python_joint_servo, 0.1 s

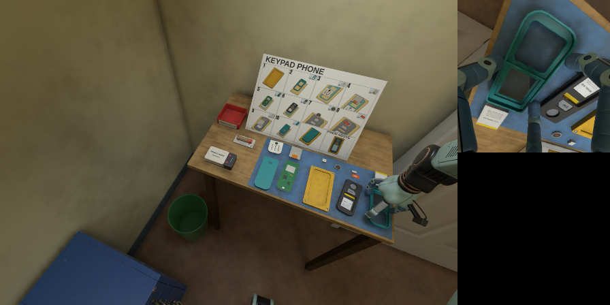R joints 15 35 105 4 32 -106, 457 -128 26, 1 0 -100, 3 100 0, 79, tips 0 -47 147, 41 24 146, -40 24 146. Torso joints 276. Base. Camera 41 235 693, 54 20 -82, 35 -94 0
arm.servo_j([0.261, 0.610, 1.838, 0.074, 0.554, -1.858])
arm.gripper.move(0.079)
arm.move_thumb(0.000, -0.047, 0.147)
arm.move_index(0.041, 0.024, 0.146)
arm.move_middle(-0.040, 0.024, 0.146)
torso.move(0.276)
base.move(0.000, 0.000, 0.000)

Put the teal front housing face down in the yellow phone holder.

arm.servo_j([0.213, 0.569, 1.854, 0.058, 0.578, -1.796])
arm.gripper.move(0.064)
arm.move_thumb(0.000, -0.043, 0.147)
arm.move_index(0.040, 0.022, 0.146)
arm.move_middle(-0.038, 0.021, 0.146)
